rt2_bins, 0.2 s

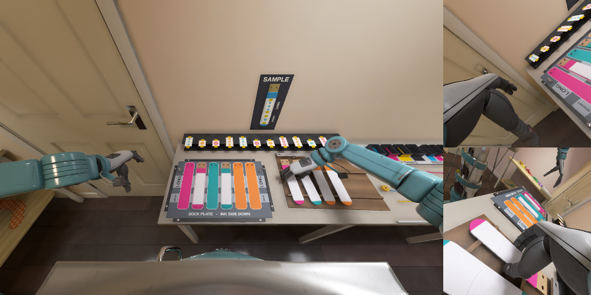R 432 -315 25, 0 0 -100, -4 100 0, 40, tips 16 19 124, 21 73 126, 4 74 126. L 379 311 162, 0 0 -100, -100 0 0, 96, tips 15 12 123, 21 -106 124, 4 -106 125. Base. Head 0 50. Camera 111 0 626, 64 0 -77, 0 -100 0

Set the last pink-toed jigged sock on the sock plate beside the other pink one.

0 128 129 135 128 128 128 188 128 128 128 128 128 128 128 128 128 128 128 128 128 128 128 0 128 128 128 128 128 128 128 128 128 128 128 128 128 128
